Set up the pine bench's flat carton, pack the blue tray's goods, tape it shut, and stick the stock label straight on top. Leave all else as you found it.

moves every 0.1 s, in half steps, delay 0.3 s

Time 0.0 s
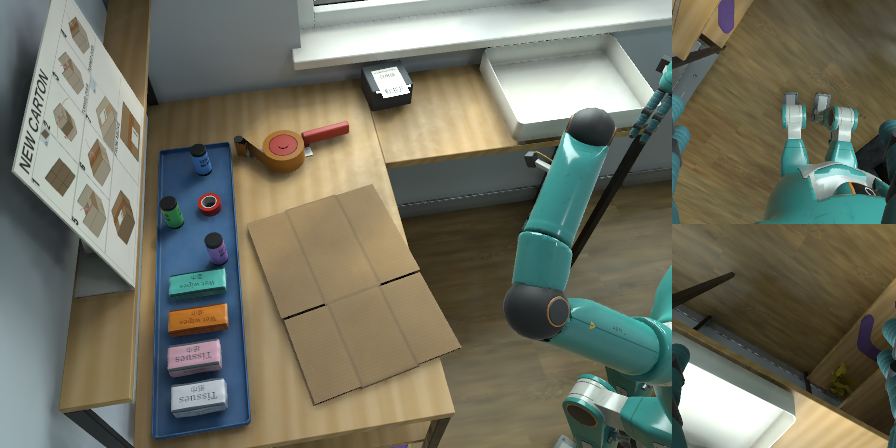C554 R666719478499600500430500428126t500425646i512574647m488574647e726697503 L597724414500600499570500572126t500575645i512426647m488426647e569695351

hold
R500496500 L500496500
R501486498e503486497 L501486498e493504512
R501474498e504472495 L503474499e488502517
R501464498e505462493 L503464499e490490518
R501456498e502458494 L500454500e495480515
R500446500502500501500e499454493 L500446500e502468512
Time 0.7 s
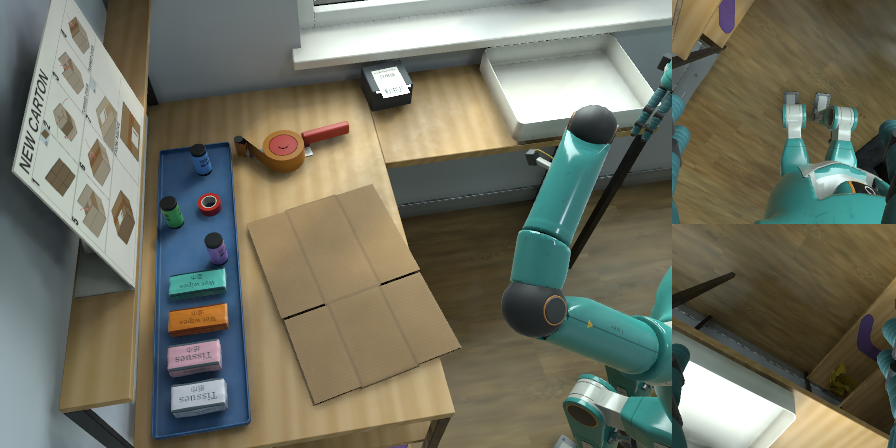C554 R666717478499600500430500428126t500425646i512574647m488574647e726696503 L597721414500600500570500572126t500575645i512426647m488426647e569695352

R500448500e501456492 L500450500e506460502
R500458500e505460493 L500460500501500503500e506460496
R500462500e504462495 L500462500e506462496
R500464500e504462495 L500462500500500500500e506462496
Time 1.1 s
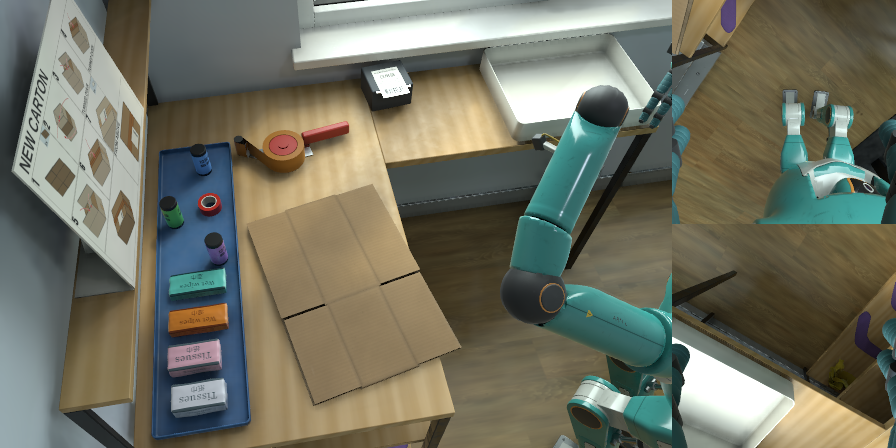C554 R666705478499600501430500428126t500425646i512574647m488574647e727684501 L597710414500600500570500572126t500575645i512426647m488426647e568688356

R500460500e502462494 L500460500e506460496
R500460500e502462496 L500462500e505462498
R500460500e504460495 L500460500e505460498
R500460500e504458495 L500458500e506458496
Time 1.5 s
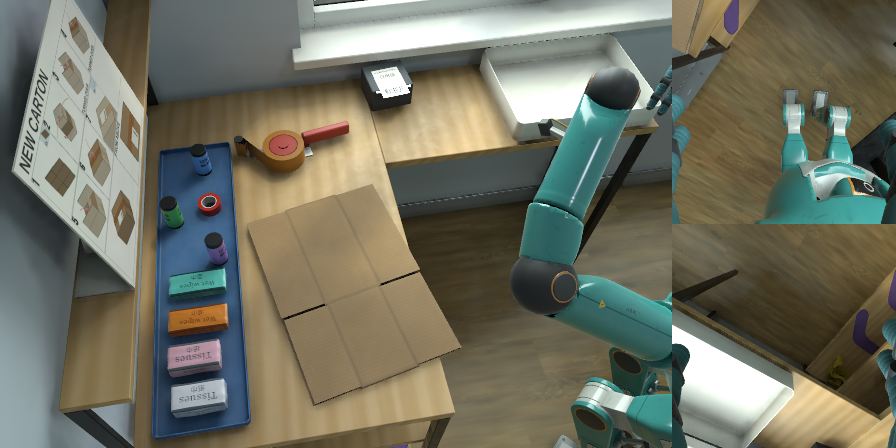C554 R666697478499600501430500428126t500425646i512574647m488574647e727676500 L597701414499600500570500572126t500575645i512426647m488426647e570679355

R500458500e502458494 L500458500e506458496
R500458500e504460495 L500458500e506458496
R500460500e504460495 L500460500e506460496
R500460500e504460495 L500460500e506460496
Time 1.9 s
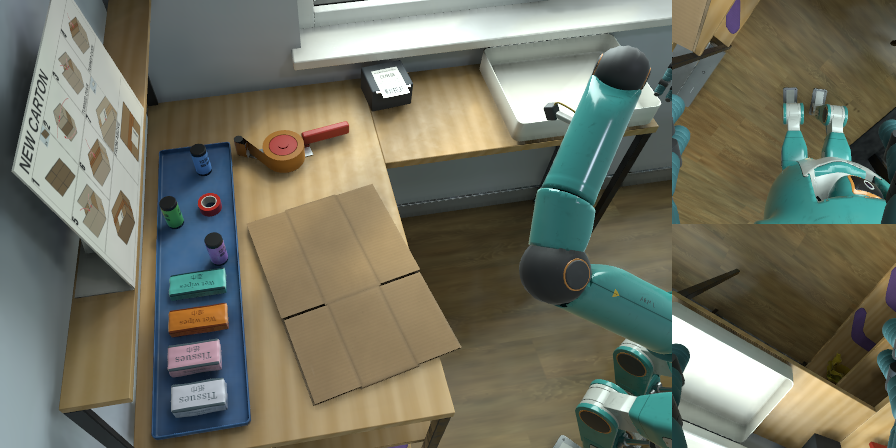C554 R666689478499600501430500428126t500425646i512574647m488574647e728669499 L597693414499600500570501572126t500575645i512426647m488426647e571673354

R500460500e502462496 L500462500e506460496
R500466500e503462497 L500466500e504462495
R499478502e508466497 L499478502e503466493
R497490503498500499500e504480500 L497492503e503480497
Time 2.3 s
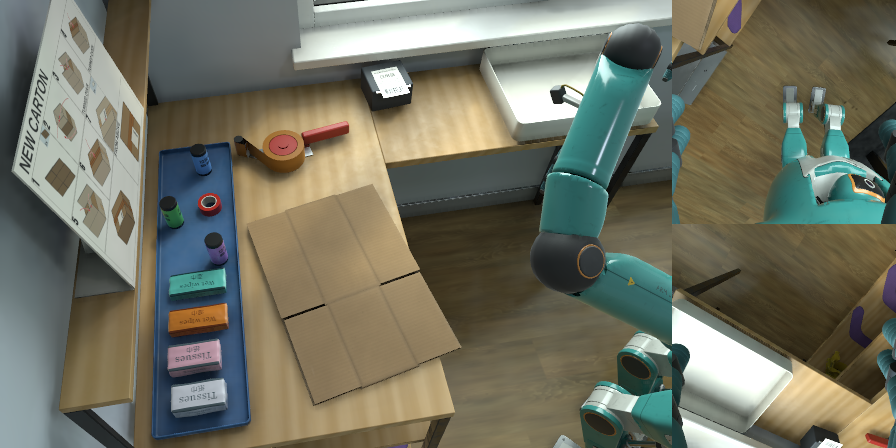C554 R666678478499600501430500428126t500425646i512574647m488574647e728658498 L598683414499600500570500572126t500575645i512426647m488426647e573661354

R497500503 L497502503498500499500
hold
hold
hold
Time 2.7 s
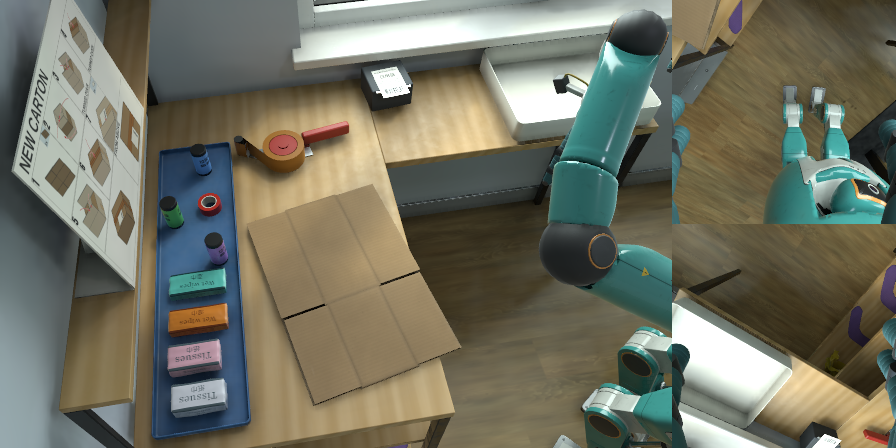C554 R666676478500600500430500428126t500425646i512574647m488574647e729653497 L597681414500600500570501572126t500575645i512426647m488426647e573657353

hold
B502501502
B508506509
B518513518
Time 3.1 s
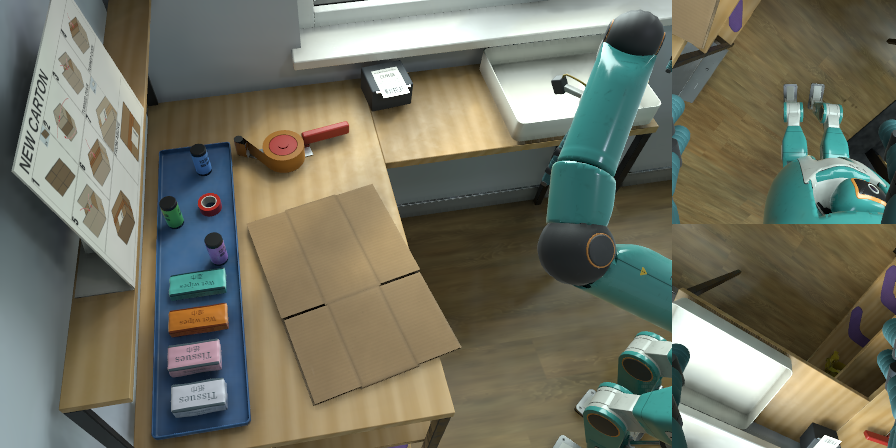C554 R666676478499600500430500428126t500425646i512574647m488574647e729653497 L597681414500600499570501572126t500575645i512426647m488426647e573657353

B528520528
B535526537
B541531544
B545534548
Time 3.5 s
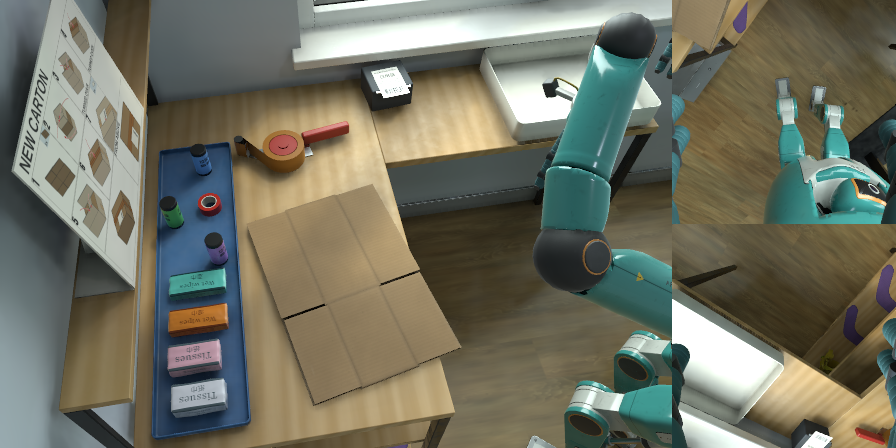C554 R653676478499600500434499425126t500425646i512574647m488574647e714653500 L588680410500600499566501575126t500575645i512426647m488426647e566657348

L499498497 B547536550
B547536550
B544534548
B540530543
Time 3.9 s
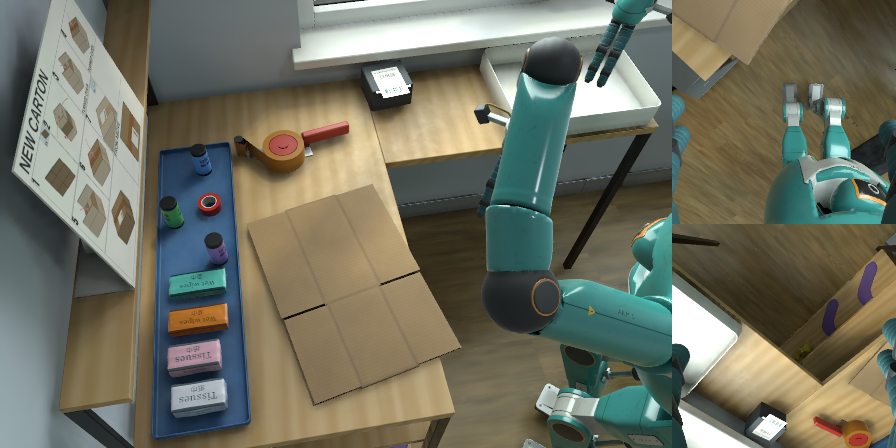C554 R619676473499600500444500417126t500425646i512574647m488574647e684653503 L563680399500600499556501583126t500575645i512426647m488426647e552657336

B534525536
B526519527
B517513518
B507505508
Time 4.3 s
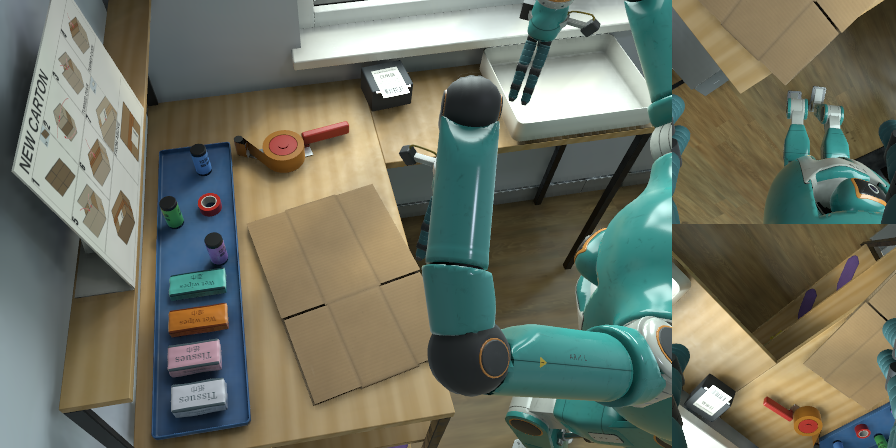C554 R579676462500600500457500410126t500425646i512574647m488574647e633653501 L534681380501600499543500590126t500575645i512426647m488426647e531657314

hold
hold
hold
hold
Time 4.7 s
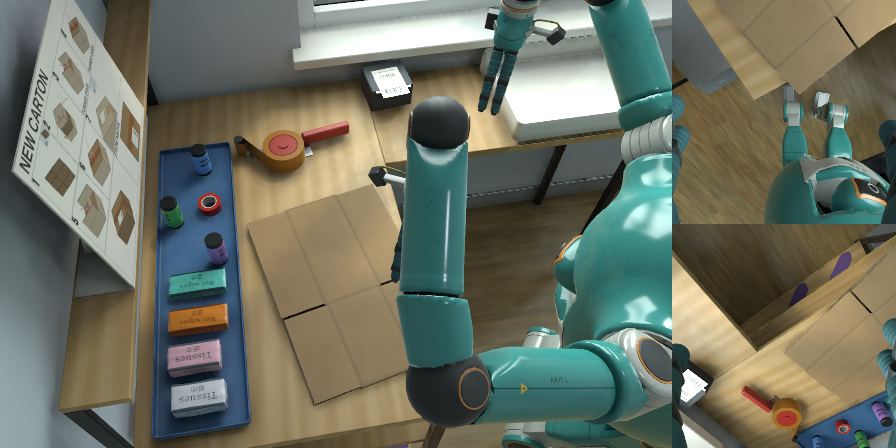C554 R571676459500600500460500408126t500425646i512574647m488574647e623653499 L529681375501600499540500592126t500575645i512426647m488426647e528657309

hold
hold
hold
hold
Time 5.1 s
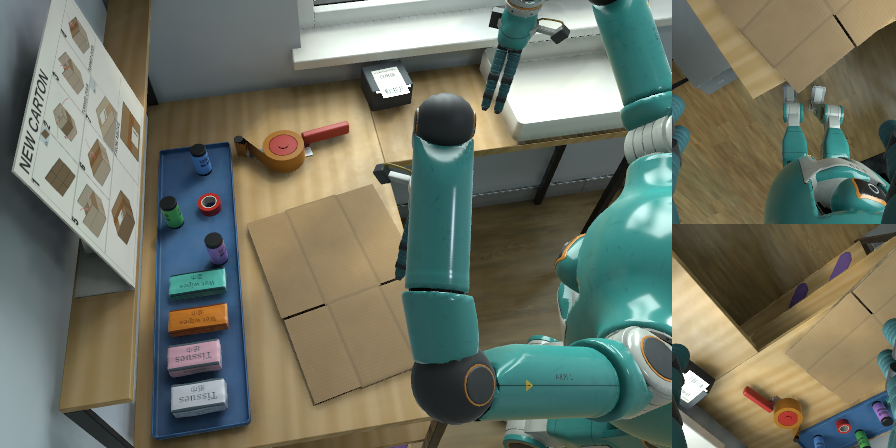C554 R571676459499600500460500408126t500425646i512574647m488574647e624653499 L529681375500600499540501591126t500575645i512426647m488426647e528657309

hold
R497500488499488508500t500503500i500497500m500497500 L515496511501504507500t500497500i500503500m500503500e509482504
R495500476496476518500t500512500i500489500m500489500 L529492524501508513500t500488500i500512500m500512500e515470511
R496500470495472522500i500488500m500488500 L537490529499510517500t500488500i500512500m500512500e520462515
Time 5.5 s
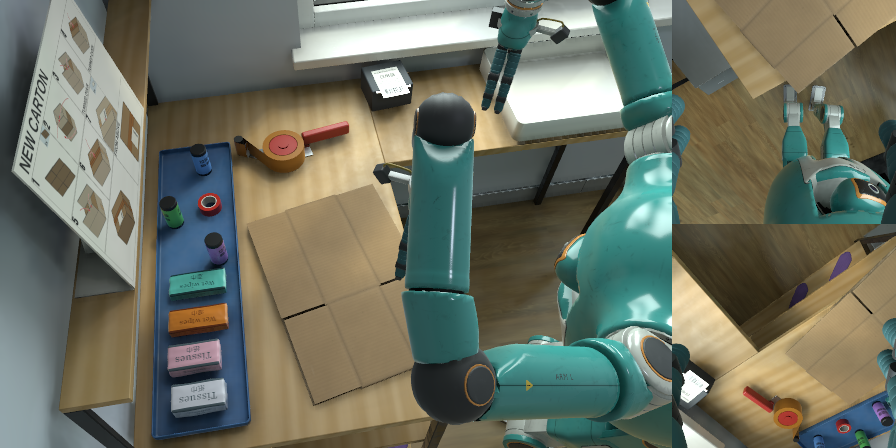C554 R571676459499600500460500408126t500425646i512574647m488574647e624653499 L529680375500600499540501591126t500575645i512426647m488426647e528657309

R493500471493472521500t500510499i500489499m500489499 L536492529499510517500t500490500i500511500m500511500e521462516
R490502472493472521500t500507499i500490499m500490499 L532494527502510516500t500493500i500511500m500511500e516470518
R487504475493472521500t500506500i500489500m500489500 L531496529502510516500t500494500i500511500m500511500e511478524
R479506478494470519500t500506500i500488500m500488500 L530498531500512515500t500494500i500511500m500511500e509480530
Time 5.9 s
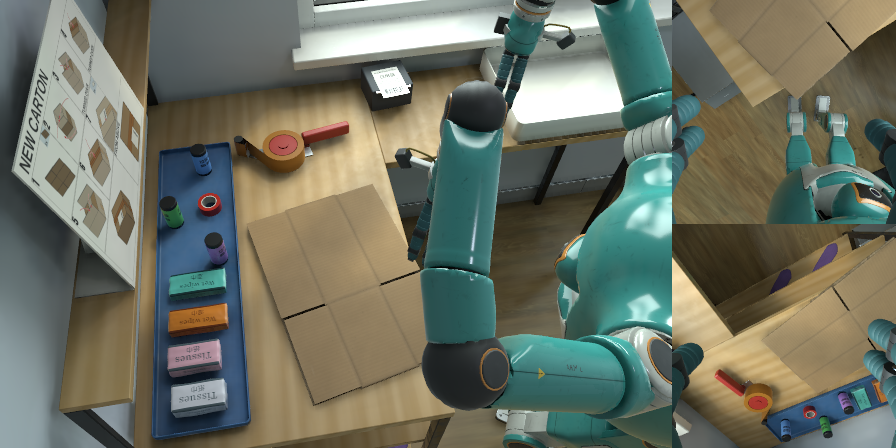C554 R570676454487599496476493403109t500436646i512562647m488562647e625654500 L535679380490600499545505589109t500564646i512438647m488438647e531652312

R472514484496470518500t500506500i500488500m500488500 L527504534498512514500t500494500i500511500m500511500
R456522492497470516500t500507500i500495500m500495500 L518514538497512512500t500493500i500511500m500511500
R440534502497468512500t500508500i500495500m500495500 L513524541495514511500t500492500i500511500m500511500
R426542509498466510500t500509500 L507530544494516508500t500491500i500512500m500512500
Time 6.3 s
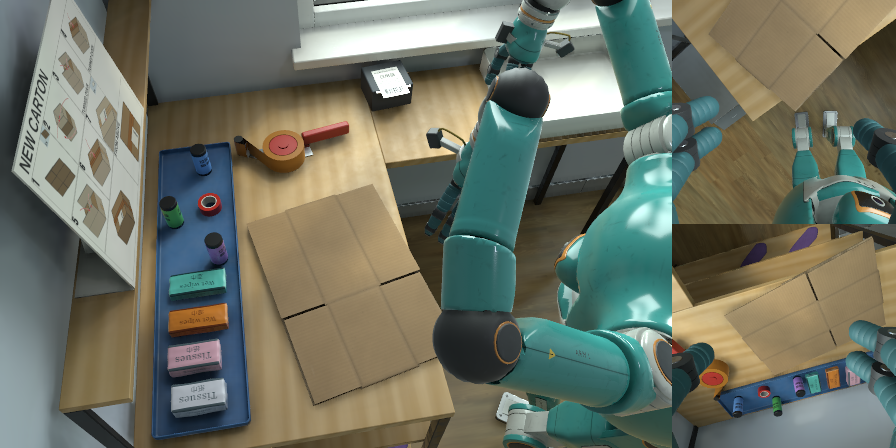C554 R566677449474596488500487401089t500444646i512549647m488549647e627656502 L541678386478598501552511585089t500556646i512450647m488450647e534646317

R417548514500466511500t500501500i500496500m500496500 L503536547492516508500t500491500i500512500m500512500
R417550516502466512500t500509500i500489499m500489499 L501540548492516509500t500491500i500505500m500505500
R417552514502466510500t500503500i500500501m500500501e458528497 L503544549492518509500t500492500i500505500m500505500
R418556512500466509500t500507500i500497500m500497500e455528493 L504550552492520509500t500489500i500504500m500504500
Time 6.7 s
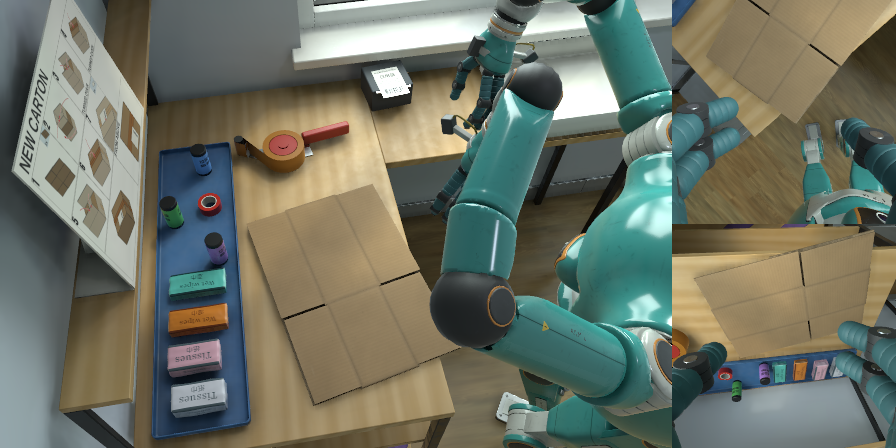C554 R552685449470593479525487404073t500453646i512543647m488543647e623661503 L544684396471596499559519578067t500547646i512463647m488463647e534645327

R416562512500466509500t500499500i500505500m500505500e451534492 L502560555491522511500t500498499i500503499m500503499
R420566509499468508500 L501570557492524514500t500489498i500511498m500511498
R426568505499470506500 L501576557494524515500t500495500i500501500m500501500
R434570502499472506500i500502500m500502500 L501580557494524515500t500489498i500506499m500506499e505526559
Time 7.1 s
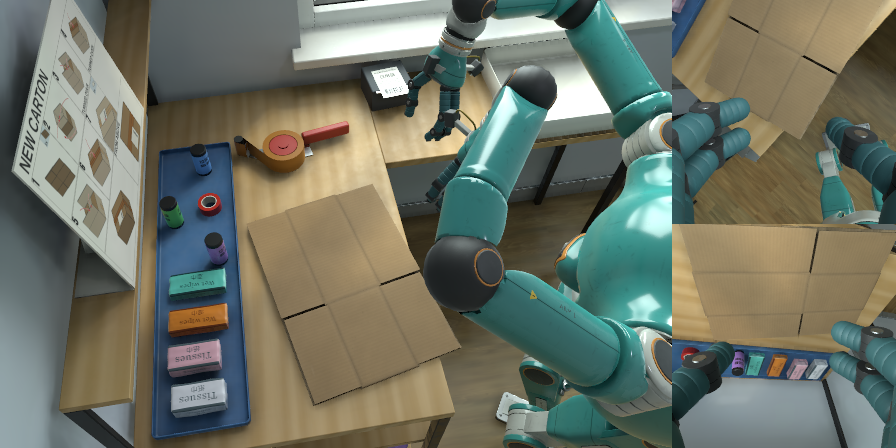C554 R533697452470591472550490414064t500458646i512539647m488539647e613668503 L544694407464593497568528568049t500536646i512470647m488470647e533647339

R439570500499474506500 L501586557494526515500t500499501i500496501m500496501
R444568498499476506500 L502586555494526515500
R447568497498478504500 L501588553494526515500t500503501
R450566496498478504500e457532473 L501586553495526515500
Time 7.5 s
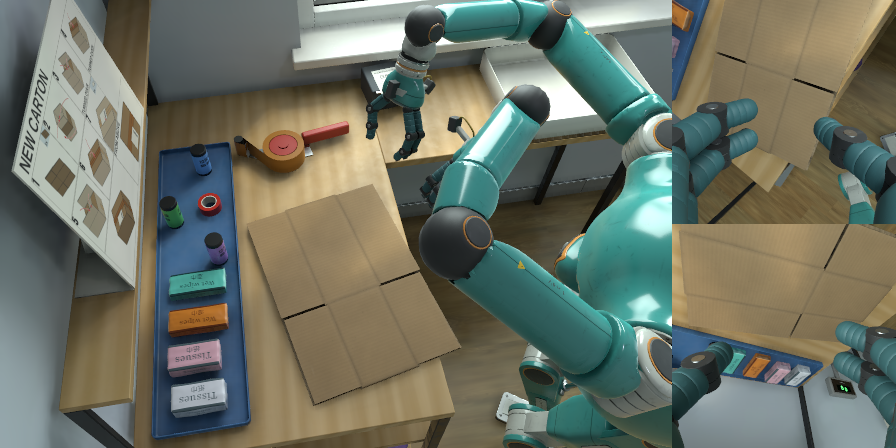C554 R516714453474590464570492429070t500456646i512543646m488543646e599680499 L544713421452588500576541550035t500527645i512475646m488475646e534655357

R451562496498480504500 L501582548496526514500
R470538498499488502500 L502550531499516508500
R490516498 L500518511
hold
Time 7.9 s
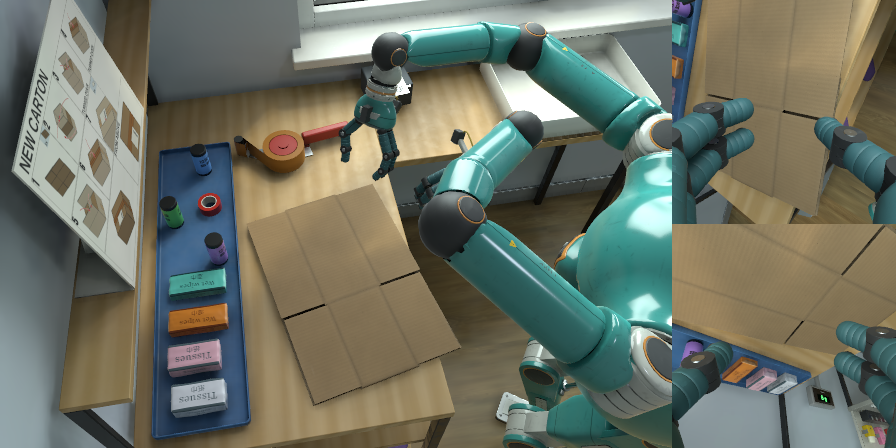C554 R506726452478589460580493441070t500456646i512543646m488543646e592686495 L544730431444583505579551535041t500530646i512472647m488472647e536662367

L501498498500500500500
R499506497 L500506500
R488536482 L492534509502500496500
R478566460 L484564517504500491500
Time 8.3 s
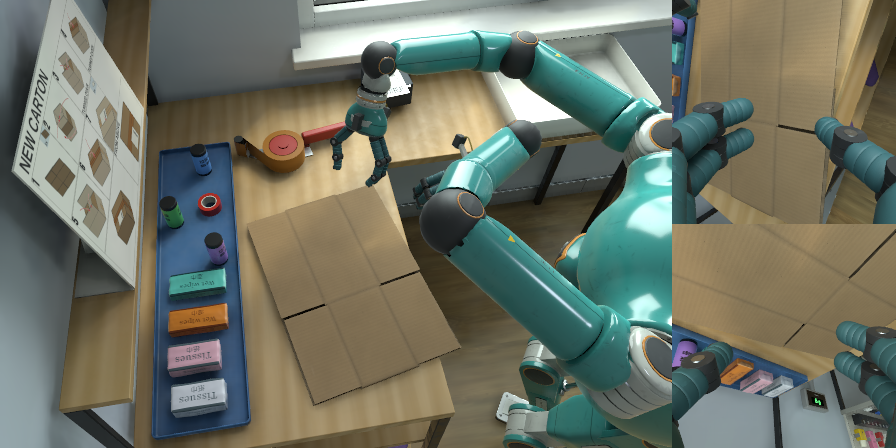C554 R504730451479589459582493443070t500456646i512543646m488543646e588689492 L544734434442582507579553531042t500530646i512471647m488471647e537666371

R471582450 L480578520503500488500
R471582450 L480578520505502489500
R473582451501500503500e472536468 L482576521504502491500
R473580451e473534466 L482576521504500491500
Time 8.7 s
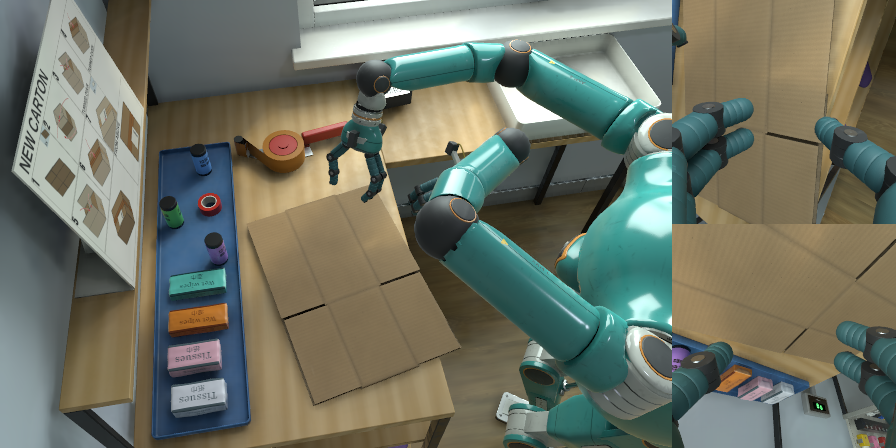C554 R500742444480589459582492443070t500456646i512543646m488543646e584695488 L541746437447585508582548532042t500530646i512471647m488471647e534674372

R473580451e472538459 L482578521504500491500
R472582453500502500500 L480578520504502491500
R476574459 L480566515506502492500
R484574467 L483560510503500493500
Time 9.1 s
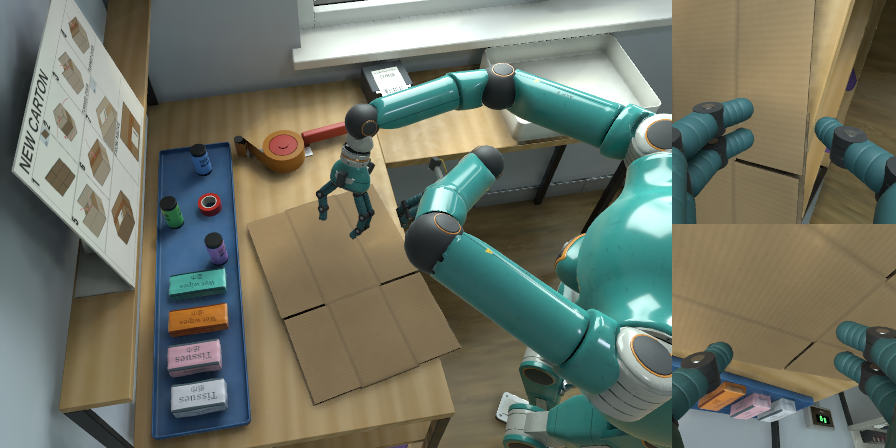C554 R495758435479589459582493443070t500456646i512543646m488543646e579702482 L538761441453588510585542533042t500530646i512471647m488471647e532683373

R490562483 L483542504502500496500
R496550494 L486526498
R498528499 L491512496
hold
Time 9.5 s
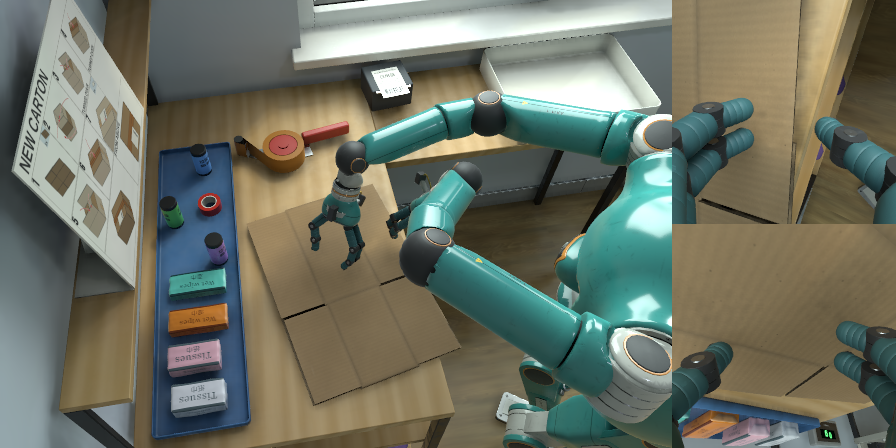C554 R490776427479589459582493443070t500456646i512543646m488543646e573713471 L533776444458590512587536534042t500530646i512471647m488471647e531695373

hold
hold
hold
Ri500499501
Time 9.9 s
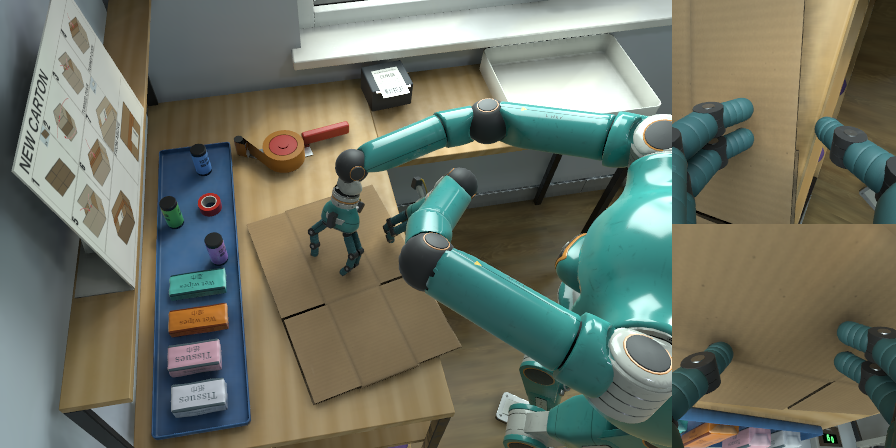C554 R490777427478589459582493443070t500456645i512543646m488543646e573714470 L532777444458590513587536534042t500530646i512471647m488471647e531696372

L497498501
Ri500499502
hold
L497500501
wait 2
Rt500499500 L490502502
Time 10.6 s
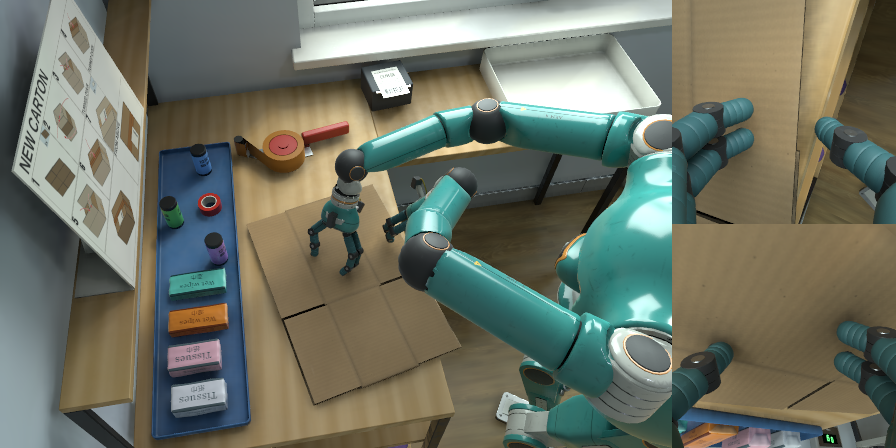C554 R490777427479589459582493443070t500456645i512543647m488543646e573714470 L532777444458590513587536534042t500530646i512471647m488471647e531696372

L481506503
L484510502
L491512500
L496510498
hold
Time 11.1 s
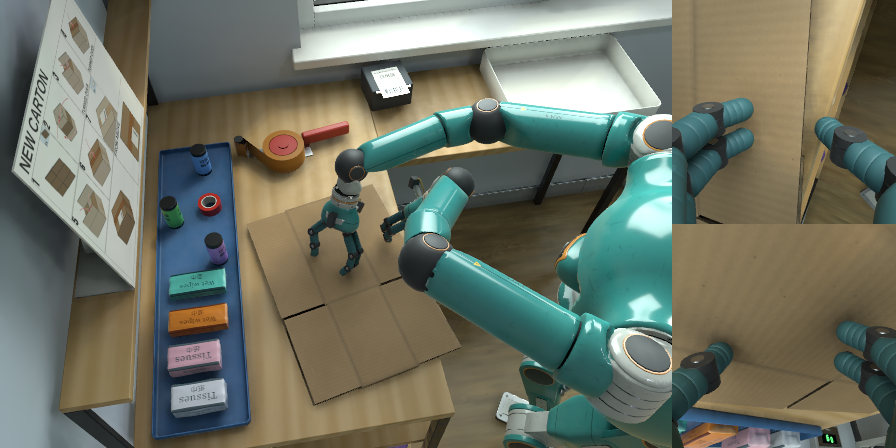C554 R490777427479589459582493443070t500456645i512543647m488543646e573714470 L530778444458590513587536534042t500530646i512471647m488471647e531696372

L496506498
hold
Lt500502501
L491502496
Rt500499501 L487498494499500502500
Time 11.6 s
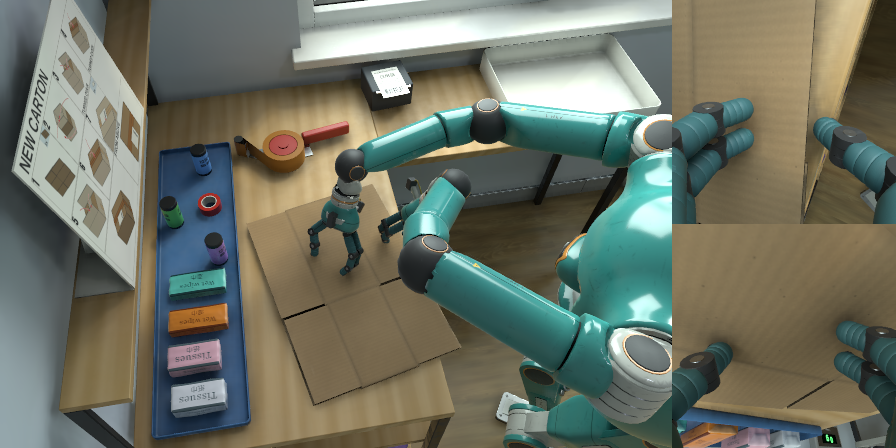C554 R490777427479589459582493443070t500456645i512543647m488543646e573714470 L530779445458590513587535534041t500529645i512471647m488471647e530697372

Ri500499500 L489496495495500511500t500502500
Ri500499500 L494496499491500520500
Ri500499500 L499496502490500528500
Ri500500501 L502494501488500532500t500499500
L504494502487500536500t500498500
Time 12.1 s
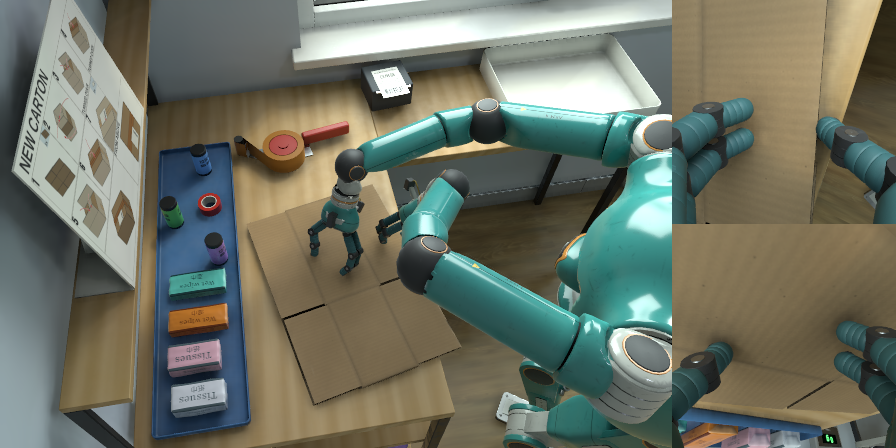C554 R490777427479589459582493443070t500456646i512543647m488543646e573714470 L528778444454588511585541533044t500532646i512471647m488471647e532696374

Rt500499500i500500501 L505494504487500536500t500497500
L505494504487500536500t500495500
L505494504487500536500t500495499
R502514501 L506492502487500536500t500494499
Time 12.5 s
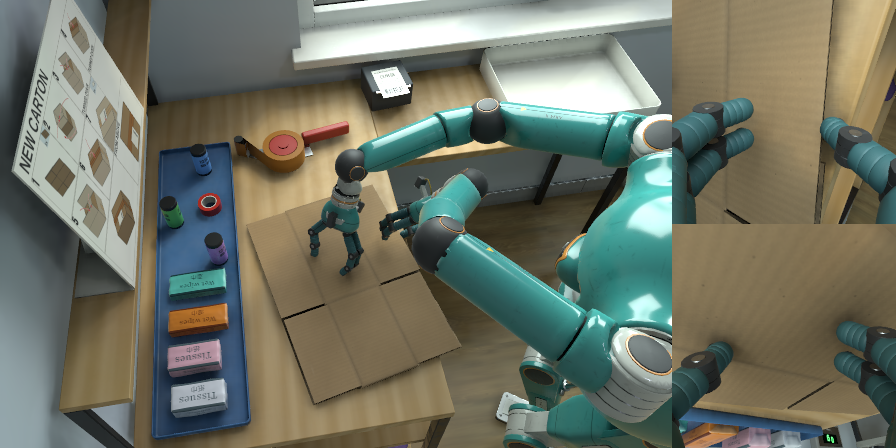C554 R490777427478589459582493443070t500456646i512543646m488543646e573714470 L529776444436577505575560529046t500534646i512471647m488471647e538695381

L506490502487500534500t500493499
L501482503488500528500
L496472500491498520500t500493499
L488466497496498509500
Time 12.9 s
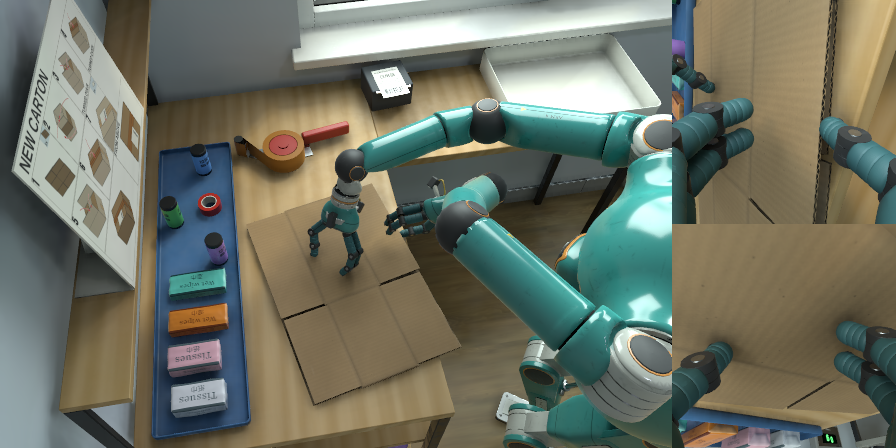C554 R490777427478589459582493443070t500456646i512543647m488543646e573714470 L530774445417555498554582520045t500533646i512471647m488471647e552699393

Rt500500499 L481468494502500496500t500493499
L472474490506500485500
Ri500501500 L466480487509498480500t500492499
Ri500502500 L463492486508498477500
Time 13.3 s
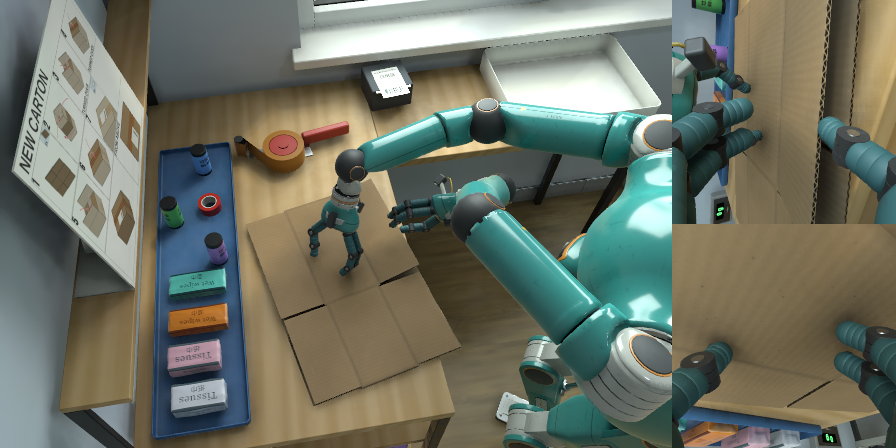C554 R490777426478588459582494443070t500455646i512542647m488543646e573714470 L530768445411546495545588517044t500532646i512471647m488471647e553696394

L463502484507500479500t500491498
Rt500501501i500503501 L474504489506500487500
hold
hold
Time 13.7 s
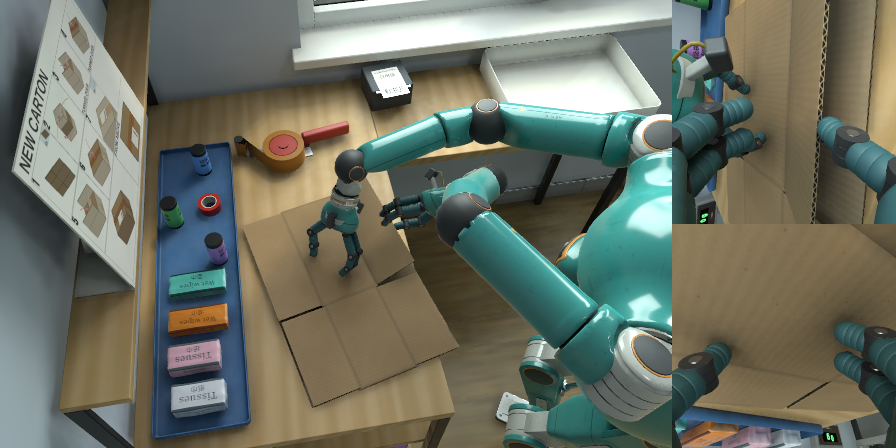C554 R489777426478588459582493443070t500455645i512542646m488543646e573714470 L526765443418557498555580521043t500531646i512471647m488471647e546691388

hold
Ri500503500 L488498497501500492500t500497500i500505500m500505500
L483496495505500485500t500499500
Rt500502500i500504500 L482494492506500481500t500500501i500506500m500506500
